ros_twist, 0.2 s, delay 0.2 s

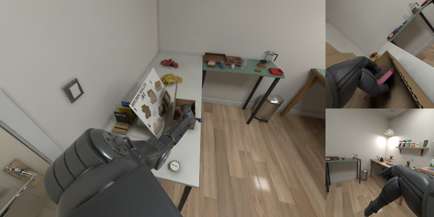R 417 -327 264, 42 55 -72, 91 -24 34, 81, tips 13 -10 103, 18 89 104, 3 90 105, -11 90 102, -24 88 86. L 631 477 56, 27 34 -90, -65 -62 -43, 24, tips 13 -19 104, 18 -56 105, 4 -55 105, -11 -54 103, -23 -54 92. Base. Head 52 43. Camera 104 65 695, 45 58 -68, 79 -61 0

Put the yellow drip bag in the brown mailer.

right_twist: {linear: {x: 0.000, y: 0.000, z: 0.000}, angular: {x: 0.00, y: 0.00, z: 0.00}}
right_gripper: {position: 0.081}
right_thumb: {thumb_x: 0.000, thumb_y: 0.000, thumb_z: 0.000}
right_index: {index_x: 0.000, index_y: 0.000, index_z: 0.000}
right_middle: {middle_x: 0.000, middle_y: 0.000, middle_z: 0.000}
right_ring: {ring_x: 0.000, ring_y: 0.000, ring_z: 0.000}
right_little: {little_x: 0.000, little_y: 0.000, little_z: 0.000}
left_twist: {linear: {x: -0.016, y: -0.006, z: 0.149}, angular: {x: 0.07, y: -0.05, z: -0.02}}
left_gripper: {position: 0.034}
left_thumb: {thumb_x: -0.001, thumb_y: -0.008, thumb_z: 0.002}
left_index: {index_x: 0.000, index_y: 0.000, index_z: 0.000}
left_middle: {middle_x: 0.000, middle_y: 0.000, middle_z: 0.000}
left_ring: {ring_x: 0.000, ring_y: 0.000, ring_z: 0.000}
left_little: {little_x: 0.000, little_y: 0.000, little_z: 0.000}
cmd_vel: {linear: {x: 0.000, y: 0.000}, angular: {z: 0.00}}
head: {pan: 0.00, tilt: 0.00}
